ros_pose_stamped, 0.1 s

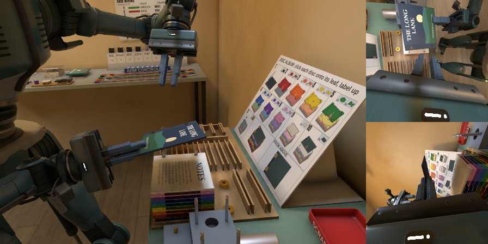R 376 -12 171, 89 42 18, 24 -10 -97, 3. L 381 152 264, -2 -54 -84, -100 -7 7, 18. Base. Camera 603 -435 421, -28 88 -39, 96 29 -5
right_pose: {position: {x: 0.3762, y: -0.0117, z: 0.1715}, orientation: {x: -0.572, y: 0.290, z: -0.473, w: 0.604}}
right_gripper: {position: 0.0031}
left_pose: {position: {x: 0.3809, y: 0.1522, z: 0.2640}, orientation: {x: 0.708, y: -0.647, z: 0.184, w: 0.215}}
left_gripper: {position: 0.0181}
base: {forward: 0.0000, left: 0.0000, turn_left: 0.000}

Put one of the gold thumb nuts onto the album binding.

right_pose: {position: {x: 0.3881, y: -0.0117, z: 0.1428}, orientation: {x: -0.579, y: 0.383, z: -0.413, w: 0.589}}
right_gripper: {position: 0.0002}
left_pose: {position: {x: 0.3882, y: 0.1472, z: 0.2575}, orientation: {x: 0.749, y: -0.625, z: 0.148, w: 0.163}}
base: {forward: 0.0001, left: 0.0000, turn_left: 0.000}
